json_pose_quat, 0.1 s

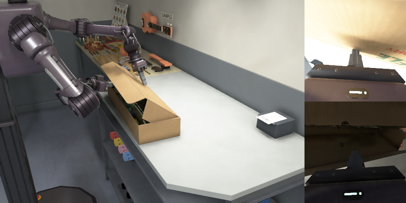R 424 26 178, 91 34 -25, -35 94 -1, 0. L 596 40 151, 20 -34 -92, 2 94 -34, 0. Base. Camera 112 -1291 683, 33 85 -41, 93 -38 -2
{"right": {"position": [0.424, 0.026, 0.178], "rotation": [0.604, -0.143, 0.777, 0.107], "gripper": 0.000}, "left": {"position": [0.596, 0.040, 0.151], "rotation": [0.102, -0.010, 0.979, -0.175], "gripper": 0.000}, "base": [0.000, 0.000, 0.000]}

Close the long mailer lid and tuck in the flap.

{"right": {"position": [0.411, 0.026, 0.187], "rotation": [0.604, -0.143, 0.776, 0.107]}, "left": {"position": [0.594, 0.040, 0.148], "rotation": [0.099, -0.010, 0.980, -0.173]}}
